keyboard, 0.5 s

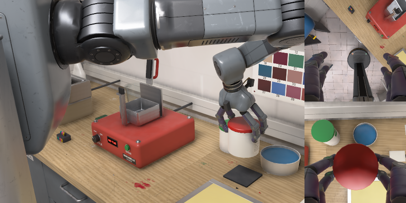R 271 569 1132, 25 94 23, 67 0 -74, 93, tips 23 -57 176, 22 56 176, -22 56 176, -22 -54 176. L -416 266 1171, 0 100 0, 100 0 -5, 151, tips 22 88 176, 22 -88 176, -22 -88 176, -22 88 176. Camera 759, -2 37 93, 100 6 0

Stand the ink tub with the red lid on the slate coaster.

R> f81 x15
